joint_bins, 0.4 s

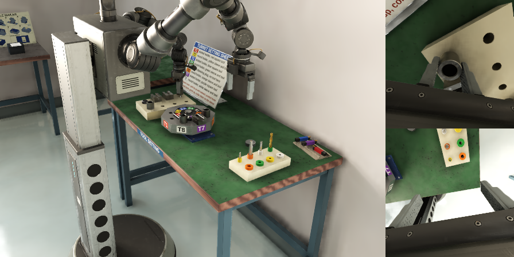R joints -18 137 10 128 -50 25 150, 385 -424 352, 0 0 -100, 0 -100 0, 110. L joints 90 35 -118 85 -62 2 -85, 555 315 86, 0 0 -100, -73 -69 0, 39. Torso joints 813. Base. Camera -513 -1501 889, 48 75 -45, 84 -54 0

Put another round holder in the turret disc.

126 128 128 127 128 127 127 255 146 117 137 156 110 132 164 3 129 128 128 128
